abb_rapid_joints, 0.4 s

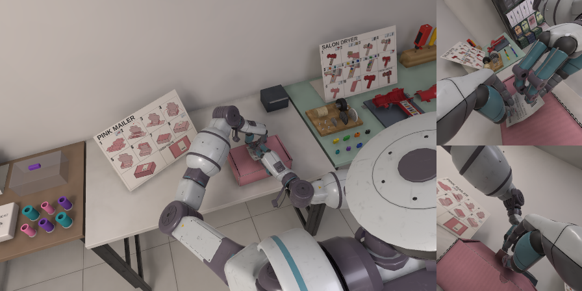R joints 51 36 -78 119 -49 -66 84, 636 29 979, 82 11 -56, 54 19 82, 19, tips 22 38 153, 30 77 154, 6 77 154. L joints 68 27 -53 85 82 -76 -45, 715 16 956, -1 0 -100, -4 100 0, 0, tips 22 -49 152, 30 -68 153, 6 -70 153. Torso joints 535. Base. Camera -107 327 2029, 63 -11 -77, -29 -95 -11
T_ROB_R: MoveAbsJ [51.1,36.0,-77.9,119.3,-49.2,-66.3,84.1], vmax, fine, tool0;
T_ROB_R: g_MoveTo 19.0;
T_ROB_R: Set_thumb [21.8,37.9,153.0];
T_ROB_R: Set_index [30.3,77.4,154.2];
T_ROB_R: Set_middle [6.3,77.2,154.2];
T_ROB_L: MoveAbsJ [67.6,27.5,-53.0,84.9,81.6,-75.9,-44.8], vmax, fine, tool0;
T_ROB_L: g_MoveTo 0.0;
T_ROB_L: Set_thumb [22.1,-48.6,151.6];
T_ROB_L: Set_index [29.6,-68.0,153.5];
T_ROB_L: Set_middle [5.8,-69.8,153.2];
Set_torso [534.7];
Set_base [0.0,0.0,0.0];

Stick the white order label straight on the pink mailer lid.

T_ROB_R: MoveAbsJ [51.3,36.2,-78.1,119.8,-49.1,-66.7,83.9], vmax, fine, tool0;
T_ROB_R: g_MoveTo 19.5;
T_ROB_R: Set_thumb [21.6,38.0,153.0];
T_ROB_R: Set_index [30.2,77.5,154.2];
T_ROB_R: Set_middle [6.3,77.5,154.3];
T_ROB_L: MoveAbsJ [67.1,27.3,-53.1,84.4,81.5,-75.3,-45.5], vmax, fine, tool0;
T_ROB_L: g_MoveTo 5.7;
T_ROB_L: Set_thumb [21.2,-45.0,152.7];
T_ROB_L: Set_index [29.6,-71.1,154.5];
T_ROB_L: Set_middle [5.7,-71.4,153.9];
Set_torso [533.7];
Set_base [-0.1,-0.1,0.0];
